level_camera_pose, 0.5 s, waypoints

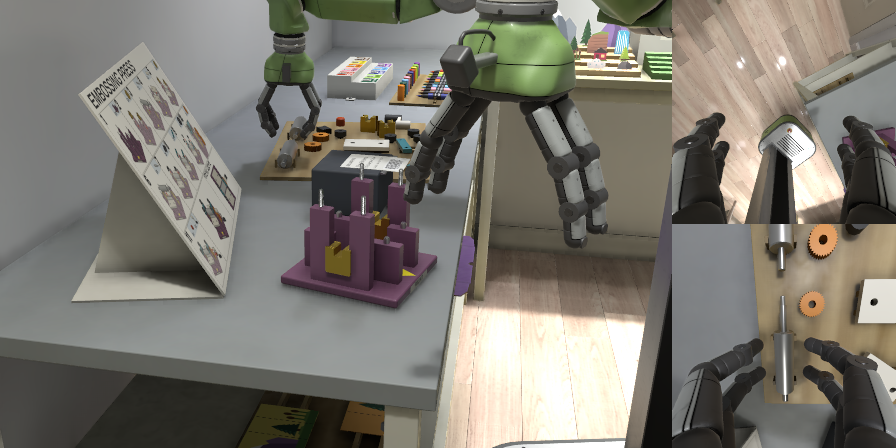R -90 360 1431, -3 100 8, 100 3 -6, 45, tips 19 -30 147, 18 31 147, -18 30 147, -18 -30 147. L 136 211 587, 0 100 0, -75 0 66, 126, tips 18 74 147, 18 -74 147, -18 -74 147, -18 74 147. Base. Camera 1229, 0 36 93, 100 0 0
R478590608497600508600503494045t500500500i500500500m500500500r500500500 L534553397500600500425500566126t500500500i500500500m500500500r500500500 B500500500

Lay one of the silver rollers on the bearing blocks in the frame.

R478596608477597510597524495045
